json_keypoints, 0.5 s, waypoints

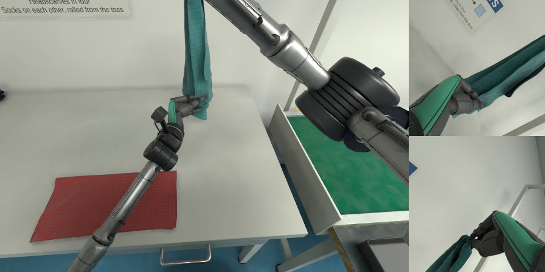R 593 -43 1300, 72 -33 -62, 56 -25 79, 0, tips 15 38 124, 22 51 126, 2 48 126, -13 47 121, -28 49 109. L 590 -44 986, 54 -84 1, -84 -54 0, 0, tips 16 -43 126, 21 -52 126, 2 -47 125, -12 -47 121, -27 -49 110. Base. Head -6 41. Camera 128 -8 1319, 68 -7 -73, -10 -100 1
{"right": {"points": [507.5, -3.6, 1373.9, 587.8, -40.4, 1292.1, 599.0, -45.5, 1307.8], "thumb": [15.0, 38.1, 123.9], "index": [21.5, 51.1, 125.9], "middle": [1.9, 47.9, 125.9], "ring": [-12.6, 46.7, 121.3], "little": [-28.1, 48.6, 108.8]}, "left": {"points": [525.4, 56.9, 984.5, 581.4, -49.6, 986.2, 598.3, -38.9, 986.2], "thumb": [15.8, -42.6, 125.7], "index": [21.3, -51.9, 126.1], "middle": [2.3, -46.7, 125.4], "ring": [-12.3, -46.6, 121.3], "little": [-27.3, -49.5, 109.6]}, "base": [0.0, 0.0, 0.000], "head": [-0.099, 0.720]}

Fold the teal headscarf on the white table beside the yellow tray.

{"right": {"points": [506.3, -25.0, 1376.3, 585.7, -58.5, 1292.2, 597.6, -63.2, 1307.7], "thumb": [19.4, 69.8, 108.1], "index": [18.8, 29.9, 116.2], "middle": [5.3, 38.1, 120.1], "ring": [-12.6, 47.6, 121.6], "little": [-28.0, 48.4, 108.7]}, "left": {"points": [522.8, 81.5, 1008.9, 578.9, -24.2, 995.4, 595.8, -13.6, 996.9], "thumb": [19.7, -80.4, 107.6], "index": [19.1, -30.5, 116.6], "middle": [4.9, -37.8, 120.5], "ring": [-12.2, -47.2, 121.1], "little": [-27.2, -49.4, 109.6]}, "base": [-0.1, 0.1, 0.000], "head": [-0.098, 0.722]}
